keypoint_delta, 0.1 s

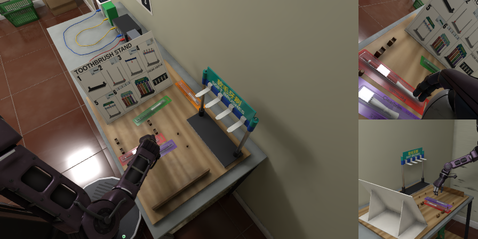R -156 795 328, 12 99 -3, -42 8 90, 40, tips 13 13 105, 20 66 105, 6 66 105, -8 34 55, -18 33 50. Base. Camera 893, -3 86 51, 100 4 0

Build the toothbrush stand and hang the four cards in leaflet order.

R482514482508502527503496514t500500500i500499500m500500500r500500500l500500500 B500500500
